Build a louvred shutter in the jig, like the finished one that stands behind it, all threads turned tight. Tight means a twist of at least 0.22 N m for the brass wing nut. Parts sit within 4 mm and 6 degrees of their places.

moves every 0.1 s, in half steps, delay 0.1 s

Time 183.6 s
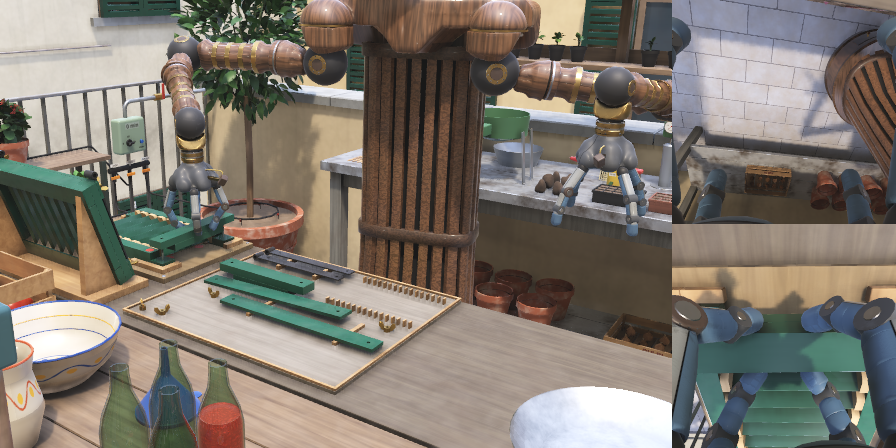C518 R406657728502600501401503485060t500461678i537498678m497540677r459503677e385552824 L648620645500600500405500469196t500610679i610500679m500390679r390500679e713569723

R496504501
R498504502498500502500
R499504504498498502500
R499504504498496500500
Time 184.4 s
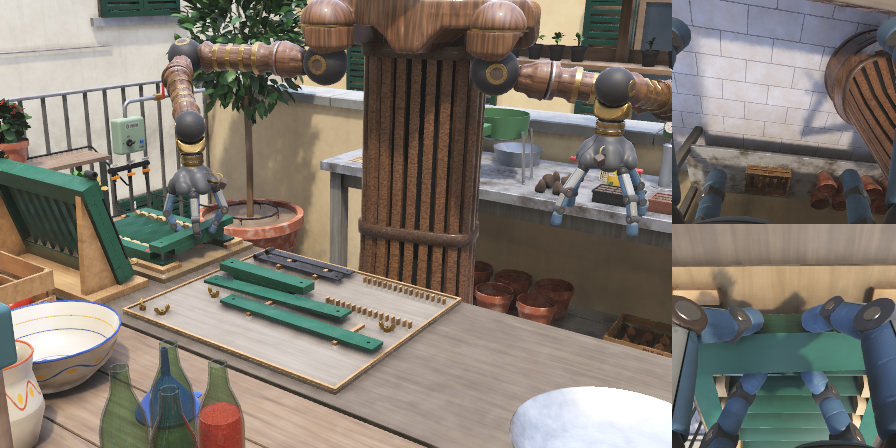C518 R406659729501600500401501484060t500461678i537498678m497541678r460503677e385554825 L648620645500600500405500469196t500610679i610500679m500390679r390500679e713569723

hold
hold
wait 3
R502496502
hold
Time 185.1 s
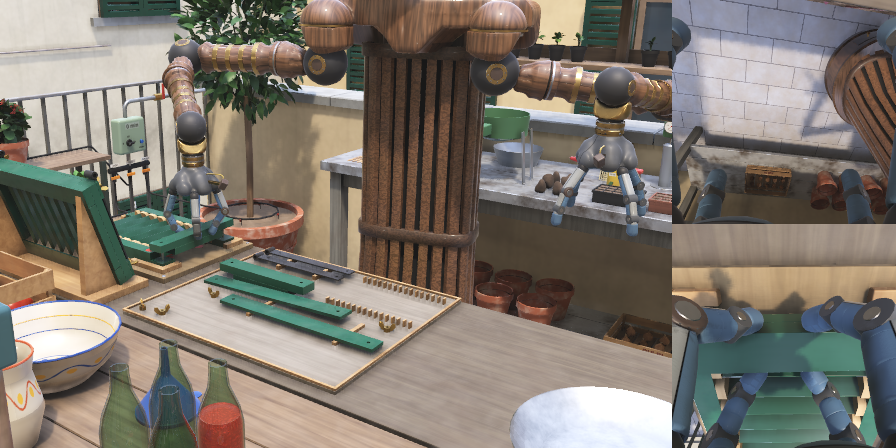C518 R406660729501600499401501484060t500461678i537498678m497541678r459503677e385554825 L647620645500600500405500469196t500610679i610500679m500390679r390500679e713569723

hold
hold
R502506500505502503500
R504512497509502507500
R503514495509500505500
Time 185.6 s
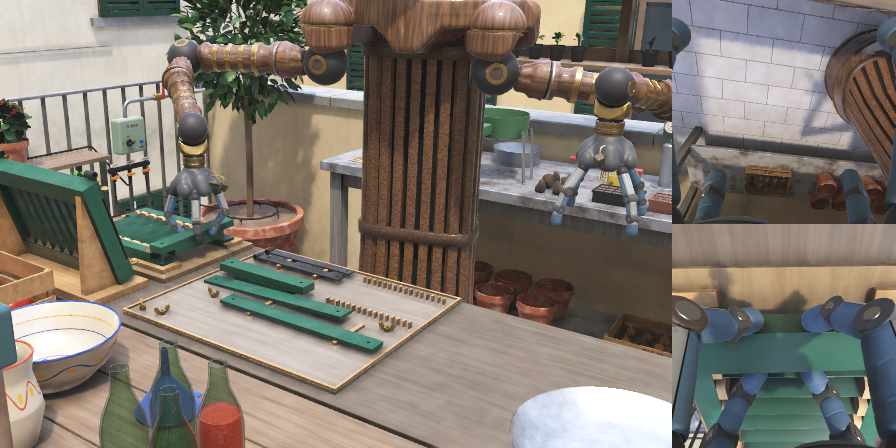C518 R406660729500600501401500484060t500461678i537498678m498541678r459503677e385554824 L647620645500600500405500469196t500610679i610500679m500390679r390500679e713569723

R502512498505500503500e493498477
R500508498
R499504496498500502500
R500502498496500503500t499514494i485513493
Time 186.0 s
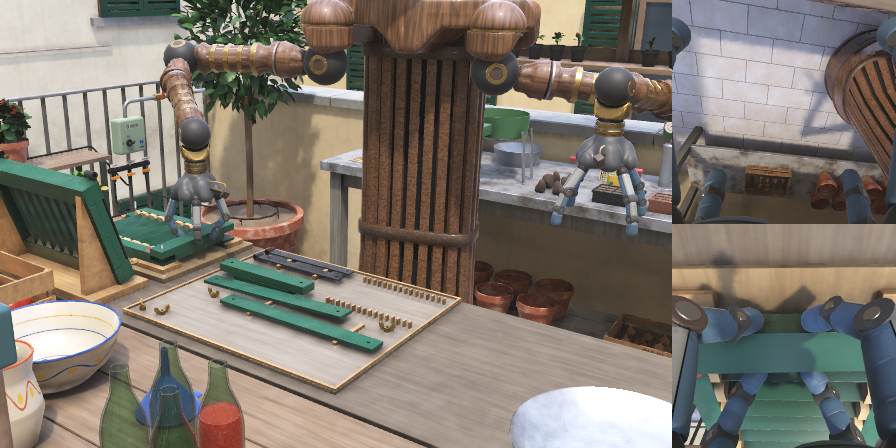C518 R406663728497600505401498484060t500461678i537498678m497540677r459503677e383554818 L647620645500600500405500469196t500610679i610500679m500390679r390500679e713569723

R500506498494500501500
R498510500
R498514502495500497500
R498514502495502495500
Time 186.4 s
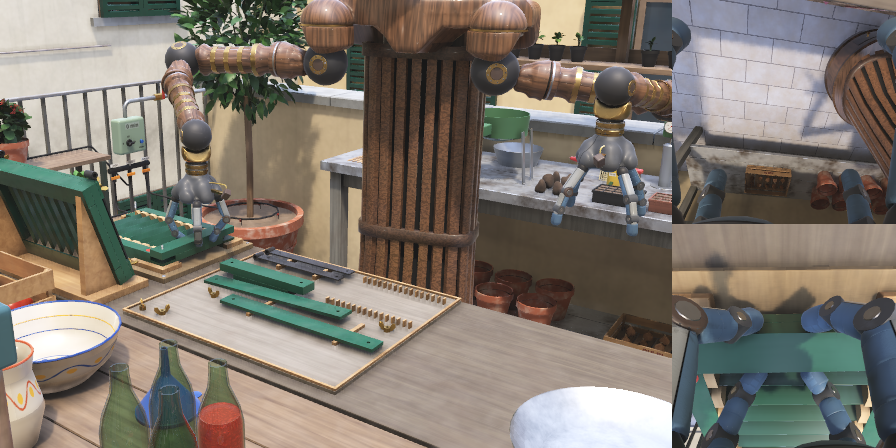C518 R406665728497600502401497484060t500461678i537498677m497540677r459503678e384556820 L648620645500600500405500469196t500610679i610500679m500390679r390500679e713569723

R499512504493502495500
R498508502495500495500
hold
hold
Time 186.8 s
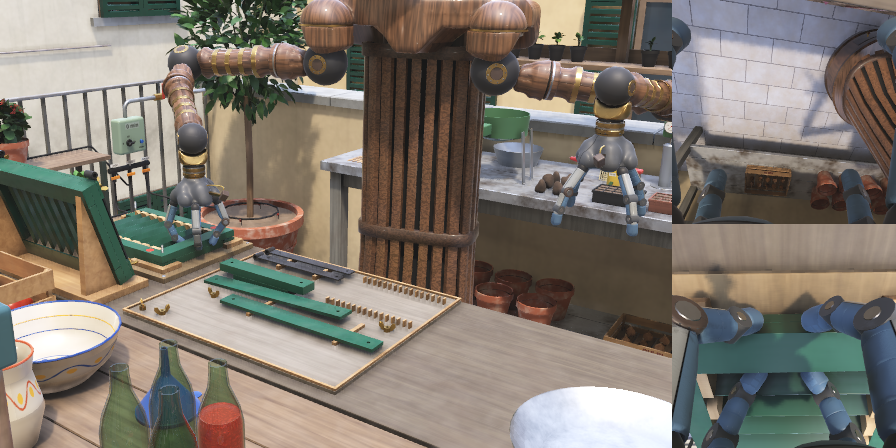C518 R406668728501600499401501484060t500461678i537498677m497540677r459503678e385558824 L648620645500600500405500469196t500610679i610500679m500390679r390500679e713569723

hold
R500502502t500507497i492504497m504492497r508496497
R500504502t500499500i499500500m500499500r501500500
R500500502i501500500m500501500r499500500
Rt500499500i502501500m501502500r498499500
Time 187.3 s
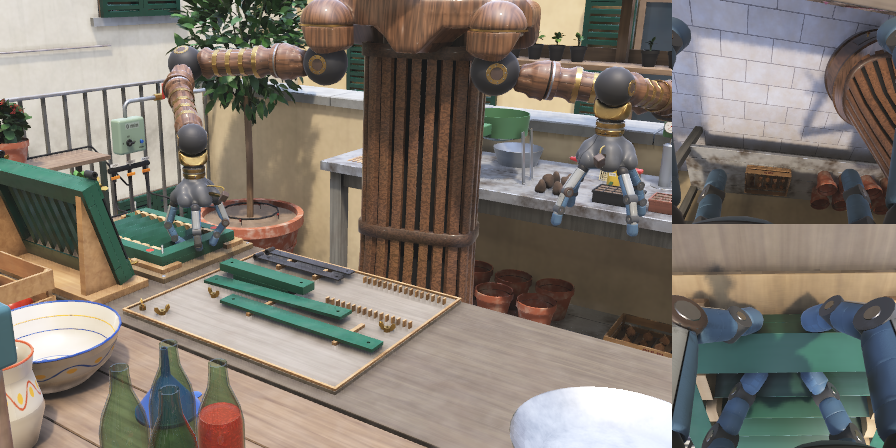C518 R406668728501600499401500484061t500460678i537497677m497541677r459504678e385559824 L648620645500600500405500469196t500610679i610500679m500390679r390500679e713569723

R500498502t500498500i502501500m501502500r498499500
R500496502t500497500i503501500m501503500r497499500
R500494502t500491500i511502500m502509500r492497500
R500490502i512503501m503509501r492497501
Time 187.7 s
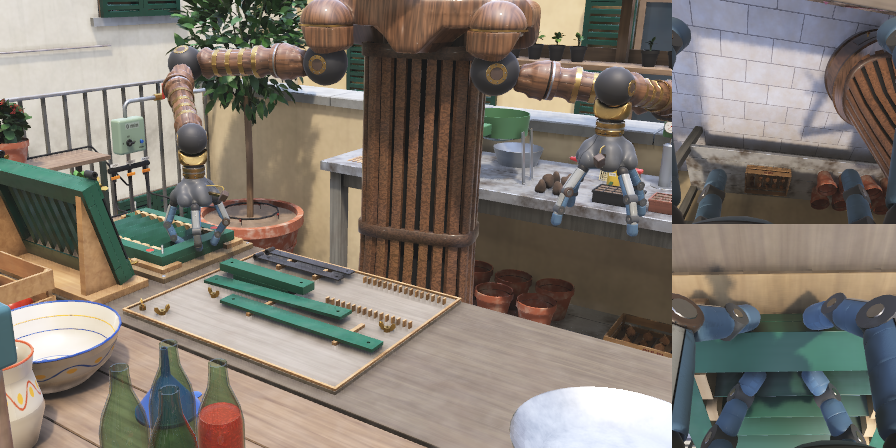C518 R406668728501600499401501484067t500457678i541497678m497544678r455504678e385559824 L648620645500600500405500469196t500610679i610500679m500390679r390500679e713569723

R502480502i509503501m502506501r495497501
R504466499500498500500t500498501m502502501
R518452483500482500500e491464477
R535446463500466500500e485458448 Le500500498
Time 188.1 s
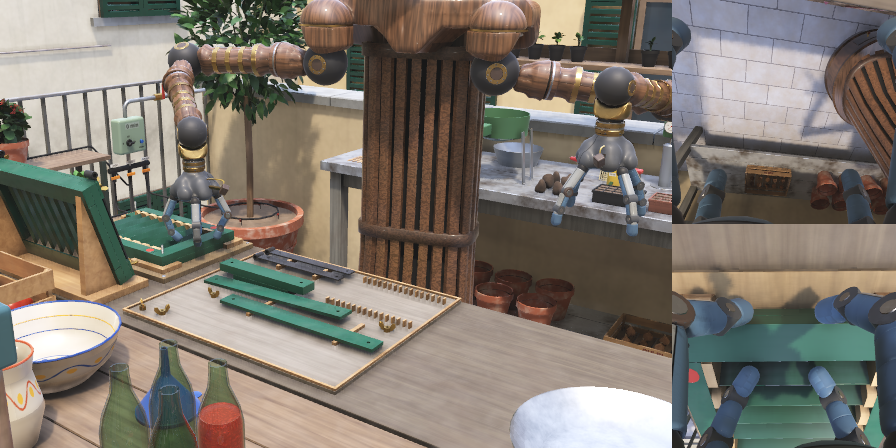C518 R407662728501600499402501482082t500449679i551500679m500551679r449500679e385556824 L647620645500600500405500469196t500610679i610500679m500390679r390500679e713569723

R551460443500452500500
R559478433500444500500
R563486431500440500500
R563490431500440500500e489494390
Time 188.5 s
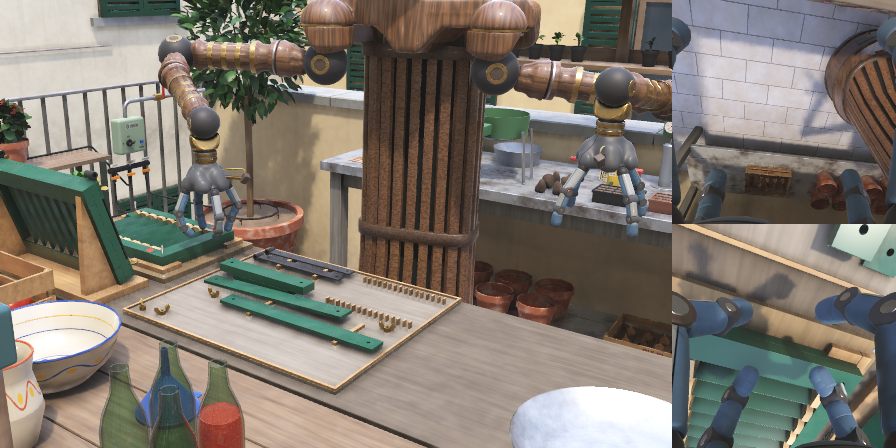C518 R418654714501600499416500446082t500449679i551500679m500551679r449500679e382550809 L648620645500600500405500469196t500610679i610500679m500390679r390500679e713569723

R563492433500440500500e493492392
R563494433500440500500e499500393
R561498433500442500500e504506396
R561500431498442500500e510506398
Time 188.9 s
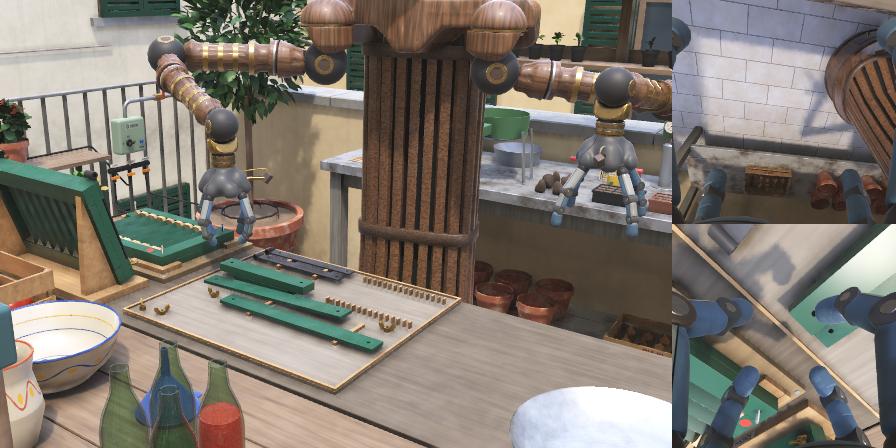C518 R432653699500600501449501414082t500449679i551500679m500551679r449500679e380549786 L648620645500600500405500469196t500610679i610500679m500390679r390500679e713569723

R563502431498440500500e516504395
R561504431498440500500e520506398
R560506435498444500500
R553512442500450500500
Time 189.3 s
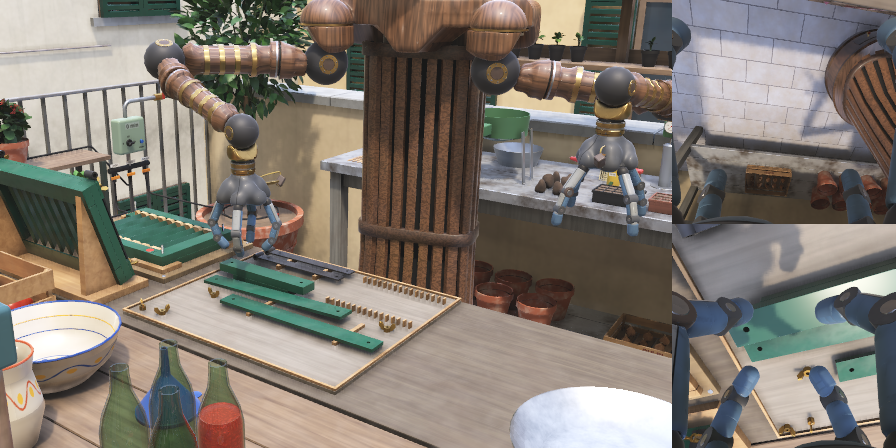C518 R446654683500600500493500400082t500449679i551500679m500551679r449500679e383550762 L648620645500600500405500469196t500610679i610500679m500390679r390500679e713569723

R537516461500464500500
R519518479498480498500
R507512493498492498500
hold
